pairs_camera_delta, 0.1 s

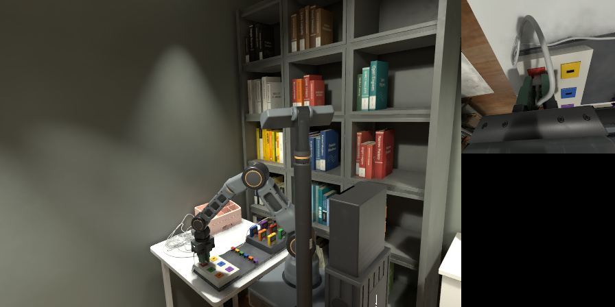R -122 488 1208, 5 98 19, 75 -17 64, 15. Base. Camera 762, -6 -98 -18

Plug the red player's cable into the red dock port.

position x=+1 y=+5 z=+1 rotation rx=+0.1 ry=+0.1 rz=-0.2 grip=-9 | base forward=+0 left=+0 turn_left=+0.0
